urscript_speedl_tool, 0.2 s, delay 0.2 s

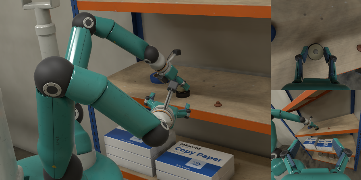R 50 500 1176, 23 7 97, 91 33 -24, 96. L 129 657 1711, 53 76 38, 58 0 -82, 50. Camera 1653, -4 36 93, 99 11 0

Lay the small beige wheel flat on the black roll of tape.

speedl(in_tool([0.000, 0.000, 0.000, 0.00, 0.00, 0.00]), a=5) # right
rq_move(0) # right
speedl(in_tool([-0.007, -0.002, 0.007, 0.00, 0.00, 0.00]), a=5) # left
rq_move(148) # left
